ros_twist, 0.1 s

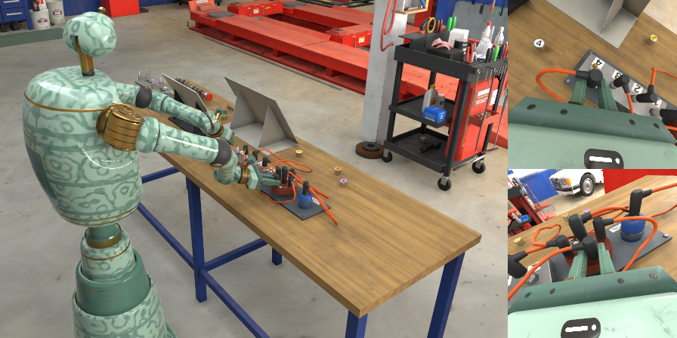R 641 -194 73, 88 -37 -30, -39 -92 -1, 21. L 631 120 125, 65 27 -71, 39 -92 0, 21. Base. Camera -400 -1480 1038, 51 71 -48, 81 -59 0

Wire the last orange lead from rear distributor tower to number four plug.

right_twist: {linear: {x: 0.000, y: 0.000, z: 0.000}, angular: {x: 0.00, y: 0.00, z: 0.00}}
right_gripper: {position: 0.000}
left_twist: {linear: {x: 0.000, y: 0.000, z: 0.000}, angular: {x: 0.00, y: 0.00, z: 0.00}}
left_gripper: {position: 0.000}
cmd_vel: {linear: {x: 0.000, y: 0.000}, angular: {z: 0.00}}
